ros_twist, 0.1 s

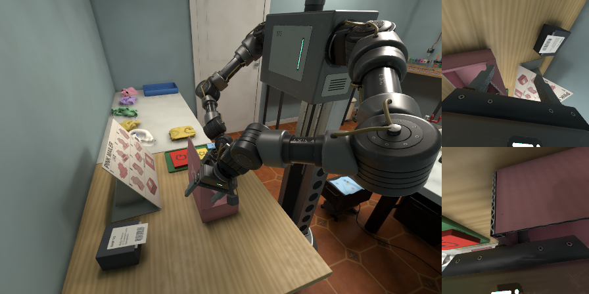R 471 -47 27, 54 0 -84, 0 100 0, 9. L 543 230 200, 44 -33 -83, 86 -12 50, 84. Base. Camera 645 684 667, -29 -80 -53, -94 35 0

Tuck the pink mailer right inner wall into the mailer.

right_twist: {linear: {x: 0.000, y: 0.000, z: 0.000}, angular: {x: 0.00, y: 0.00, z: 0.00}}
right_gripper: {position: 0.008}
left_twist: {linear: {x: -0.077, y: -0.133, z: -0.001}, angular: {x: 0.00, y: 0.00, z: 0.00}}
left_gripper: {position: 0.084}
cmd_vel: {linear: {x: 0.000, y: 0.000}, angular: {z: 0.00}}
